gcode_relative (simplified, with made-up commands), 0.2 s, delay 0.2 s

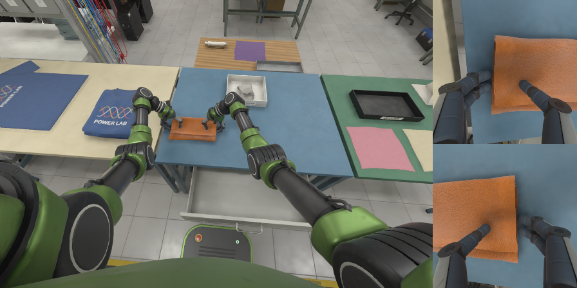R 683 80 822, 0 14 -99, 3 -99 -14, 48, tips 0 -33 145, 12 32 147, -12 32 146. L 677 299 822, 0 -15 -99, 3 -99 15, 48, tips 0 33 145, 12 -32 147, -12 -32 146. Base. Camera 120 8 1601, 51 5 -86, 9 -100 0

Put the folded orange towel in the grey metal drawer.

T1 G91 G1 X-0.8 Y3.4 Z-0.8 A0.0 B0.0 C0.0 S33.8
T1 M100 (thumb) 0.0 3.0 0.1
T1 M100 (index) 0.0 -3.5 0.2
T1 M100 (middle) 0.0 -3.7 0.0
T2 G91 G1 X0.1 Y-2.9 Z-1.3 A0.0 B0.0 C0.0 S33.4
T2 M100 (thumb) 0.0 -3.3 0.1
T2 M100 (index) 0.0 3.7 0.0
T2 M100 (middle) 0.0 2.9 0.0
